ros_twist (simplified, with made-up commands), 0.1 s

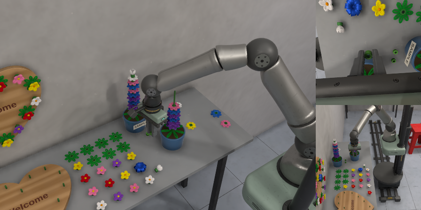R 440 400 127, 0 1 -100, 98 18 0, 15. Camera -311 879 1050, 62 -42 -66, -55 -83 1

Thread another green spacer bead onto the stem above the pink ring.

twist: {linear: {x: -0.001, y: -0.046, z: 0.229}, angular: {x: 0.00, y: 0.00, z: 0.00}}
gripper: {position: 0.010}
